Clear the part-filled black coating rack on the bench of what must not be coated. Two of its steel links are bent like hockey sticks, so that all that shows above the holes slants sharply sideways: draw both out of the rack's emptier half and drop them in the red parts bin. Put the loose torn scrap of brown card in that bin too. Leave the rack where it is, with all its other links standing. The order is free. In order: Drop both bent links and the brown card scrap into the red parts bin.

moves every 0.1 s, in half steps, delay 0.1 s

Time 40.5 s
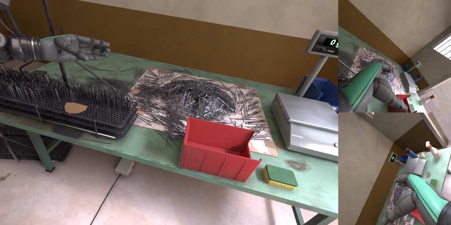C537 R561488308463507593589531533096t515488623i521606624m504606625r487607622l472604602e585550224 L453549379597512480480496402096t515512623i521394624m504394625r487393622l472396602e399586292

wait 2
Li501500500r500511501l500502501
R500500500 Li502500500m501500500r500542494l502524507
Lm502500500r502564467l506554496
Lr503552448l507562468
Li501500500l504538454
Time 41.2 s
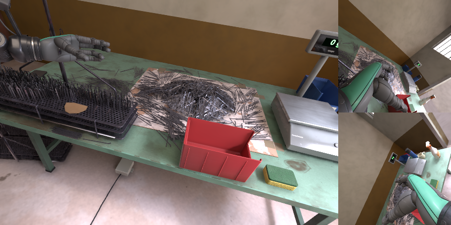C537 R561488308463507593589531533096t515488623i521606624m504606625r487607622l472604602e585551224 L453549379597512480480496402096t515512623i523395624m505394625r488449604l476436606e399587292

Ll502512462
Ll500500483
Lr500499495l501500494
L496506499503498505500
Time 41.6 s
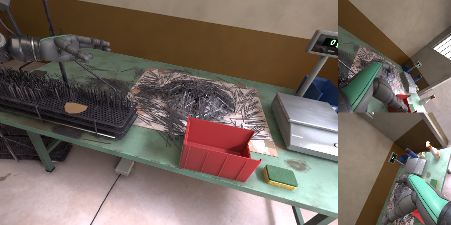C537 R561488308463507593589531533096t515488623i521606624m504606625r487607622l472604602e585551224 L453549379597512480480496402096t515512623i524395624m506394625r490461570l479462561e399587292

L488518501508496515500r500500498
L480530501514494521500r500500499
L474538502517494527500
L471544501518492531500
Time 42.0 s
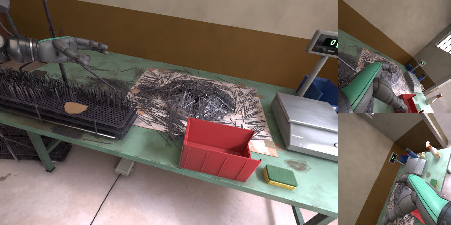C537 R561488308463507593589531533096t515488623i521606624m504606625r487607622l472604602e585551224 L451553379596521483483500401096t515512623i524395624m506394625r490460567l479461559e397587290

L471546501520492532500
L471546501520490532500
L472546503520490532500
L472548503519492532500
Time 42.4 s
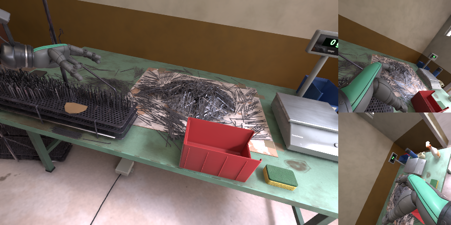C537 R561488308463507593589531533096t515488623i521606624m504606625r487607622l472604602e585551224 L444563380590544494488510401096t515512623i524395624m506394625r490460567l479461559e391587286

L472546503519492532500
L472546503519490532500
L472548503520490532500
L472548503520492532500
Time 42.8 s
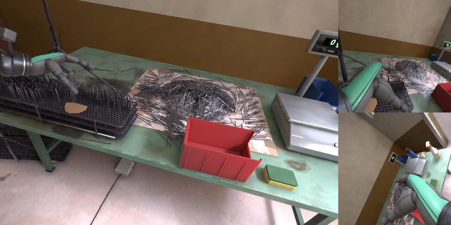C537 R561488308463507593589531533096t515488623i521606624m504606625r487607622l472604602e585551224 L437575381575566508491523403096t515512623i524395624m506394625r490460567l479461559e385588279

L470550503519492532500
L470550503519492532500
L470550503519492532500
L470548503520490532500
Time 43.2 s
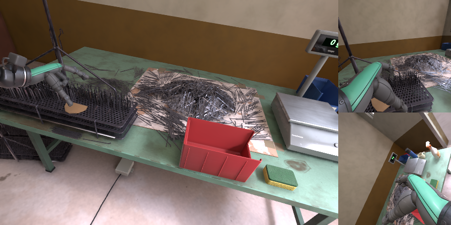C537 R561488308463507593589531533096t515488623i521606624m504606625r487607622l472604602e585551224 L430587383557579522489534407096t515512623i524395624m506394625r490460567l479461559e382589273

L470548505520490532500
L470550505520492532500
L468550506519492532500
L470548503518490531500
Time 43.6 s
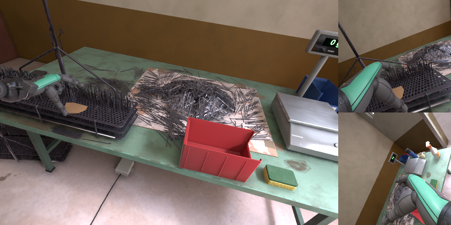C537 R561488308463507593589531533096t515488623i521606624m504606625r487607622l472604602e585551224 L423597384535586537485544412096t515512623i524395624m506394625r490460567l479461559e381590266

L472544503517492527500
L476538504514494523500
L481532505511494520500
L486520503507496513500
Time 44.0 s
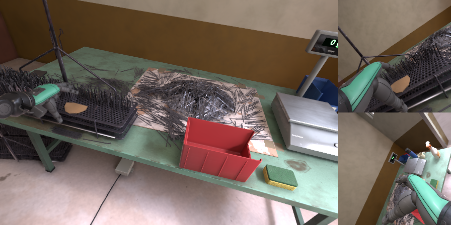C537 R561488308463507593589531533096t515488623i521606624m504606625r487607622l472604602e585551224 L416606386517586548481551416096t515512623i524395624m506394625r490460567l479461559e383591262

L494508500503498505500
hold
hold
hold
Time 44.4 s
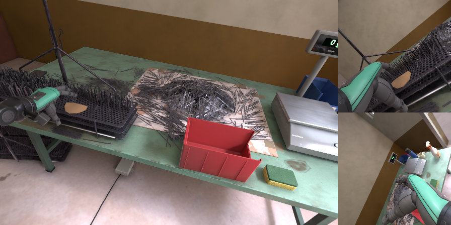C537 R561488308463507593589531533096t515488623i521606624m504606625r487607622l472604602e585550224 L415608386513585551480552417096t515512623i524395624m506394625r490460567l479461559e384592261

L500502502
L503506503
L503510503
L503512503
L503510503
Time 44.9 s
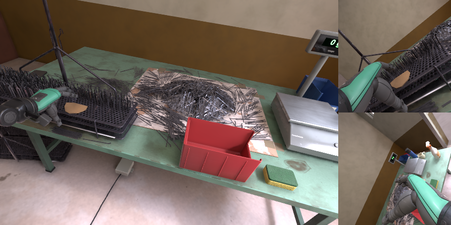C537 R561488308463507593589531533096t515488623i521606624m504606625r487607622l472604602e585551224 L415609386513585551480552417096t515512623i524395624m506394625r490460567l479461559e384592261

L503510503
L503510503
L503510503500502500500
L503510503
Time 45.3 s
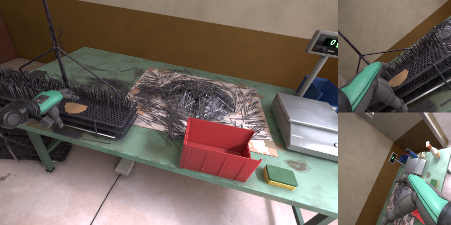C537 R561488308463507593589531533096t515488623i521606624m504606625r487607622l472604602e585551224 L416612387513585551479552417096t515512623i524395624m506394625r490460567l479461559e385592262

L503510503
L503510503
L503510503
L503510503
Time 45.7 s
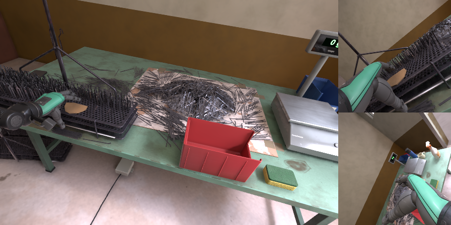C537 R561488308463507593589531533096t515488623i521606624m504606625r487607622l472604602e585551224 L417614388513585551479552417096t515512623i524395624m506394625r490460567l479461559e385592262

L503510503
L503510503
L501510504
L501510506
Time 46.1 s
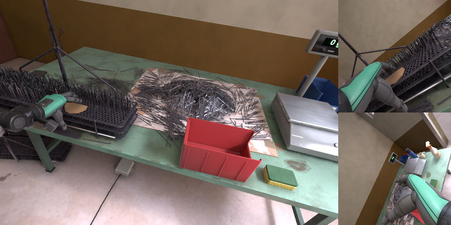C537 R561488308463507593589531533096t515488623i521606624m504606625r487607622l472604602e585551224 L417617389513585550479552417096t515512623i524395624m506394625r490460567l479461559e386592263

L501510506
L501508506
L501508506
L501510506
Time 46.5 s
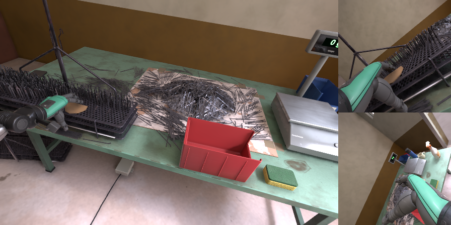C537 R561488308463507593589531533096t515488623i521606624m504606625r487607622l472604602e585551224 L418619390513585550479552417096t515512623i524395624m506394625r490460567l479461559e386592264

L501510504
L500500500
L500498498
hold
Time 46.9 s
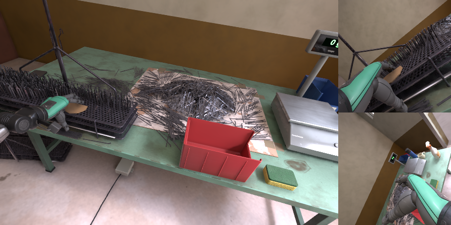C537 R561488308463507593589531533096t515488623i521606624m504606625r487607622l472604602e585551224 L418619390513585551479552417096t515512623i524394624m506393625r490460567l479461559e386592265

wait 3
L500500498
L499502494m501501500
L498504490
L496502483
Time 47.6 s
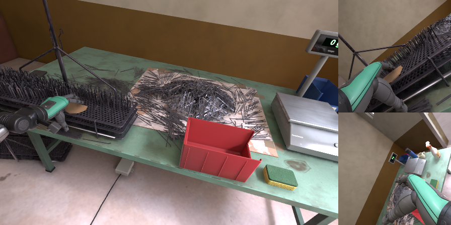C537 R561488308463507593589531533096t515488623i521606624m504606625r487607622l472604602e585551224 L418619390513585551479552417096t515512623i524394624m506393625r490460567l479461559e386592264

L494502477
L494502475
L494502475m499502501
L492502477m499502501
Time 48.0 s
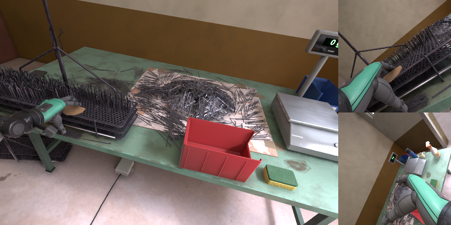C537 R561488308463507593589531533096t515488623i521606624m504606625r487607622l472604602e585551224 L417619386513585551479552417096t515512623i524393624m507393625r490460567l479461559e385592260

L493500481m499503501
L498492490
L500484498i500502501m500504501
L500476502i500501500
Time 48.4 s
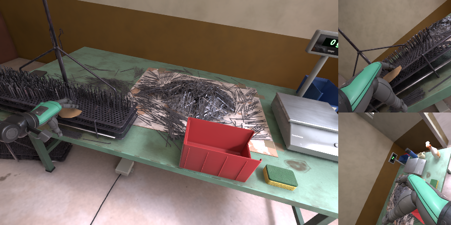C537 R561488308463507593589531533096t515488623i521606624m504606625r487607622l472604602e585551224 L415619382513585551479552417096t515512623i524394624m506393625r490460567l479461559e384592256

L500472502m500500499
L500480500i500499500m500498499
hold
L500498500
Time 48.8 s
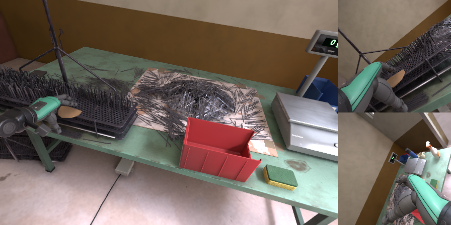C537 R561488308463507593589531533096t515488623i521606624m504606625r487607622l472604602e585551224 L416614382513585550479552417096t515512623i524398625m506395625r490460567l479461559e383592257

hold
L500500500502500500500t500497501i500505501m500503500
L500500498506500499500t500495501i500508501m500505500
L499500496512500497500i500508501m500506500
